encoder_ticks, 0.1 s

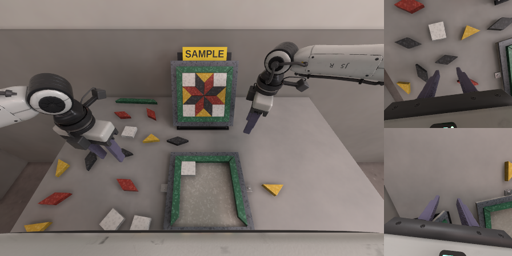R joints 100 40 -112 92 -83 74 -18, 500 -220 55, 0 0 -100, -93 38 0, 56. L joints 72 65 -79 125 81 -90 49, 365 265 56, 1 0 -100, -17 -98 0, 54. Torso joints 335. Base. Head 0 53. Camera 144 0 496, 61 0 -79, 0 -100 0
3185,2506,769,3097,1106,2887,1838,56,2872,2785,1148,3469,2966,1024,2610,54,335,0,0,2048,2047,2647

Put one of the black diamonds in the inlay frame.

3186,2505,769,3097,1106,2888,1838,56,2860,2867,1161,3437,2980,1047,2476,55,335,0,0,2048,2046,2645
